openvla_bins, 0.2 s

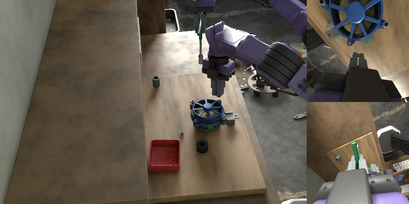R 162 -253 1540, 7 78 62, 98 6 -19, 11. L 214 -35 1487, 7 78 62, -80 -32 50, 9. Base. Camera 982, -7 -78 -62

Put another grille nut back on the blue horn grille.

128 128 128 128 128 128 0 126 120 112 128 126 125 0 128 128 128
